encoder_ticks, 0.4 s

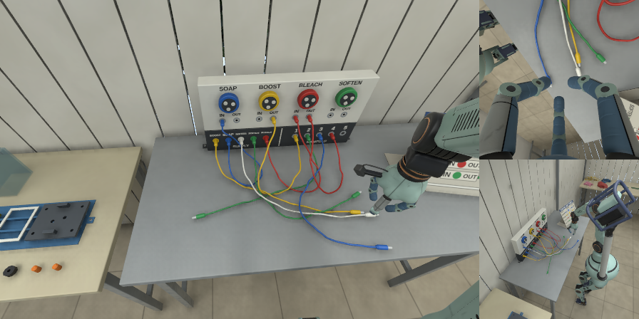R joints 32 2 127 4 42 22, 295 -194 169, 3 -5 -100, 55 -83 5, 31, tips 0 -23 146, 20 12 147, -20 12 146. Torso joints 278. Base. Head -6 49. Camera 50 202 676, 66 -7 -75, -10 -99 0
2413,2069,3490,2092,2528,2299,31,0,-23,146,20,12,147,-20,12,146,278,0,0,2048,1981,2603

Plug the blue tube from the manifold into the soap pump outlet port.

2488,2167,3553,2146,2400,2335,31,0,-23,146,20,12,147,-20,12,146,278,0,0,2048,1981,2603
